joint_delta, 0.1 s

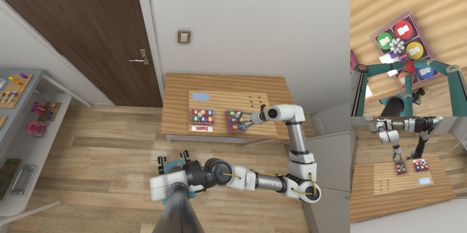R joints 105 118 -80 113 -83 96 -25, 304 -540 89, 18 6 -98, -92 -35 -19, 26, tips 0 -20 200, 17 9 199, -17 10 199. Torso joints 251. Base. Camera 141 -23 898, 35 -7 -93, -21 -98 -1

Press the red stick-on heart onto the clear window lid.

R497493501497502506502501t500500500i500500500m500500500 B500500500
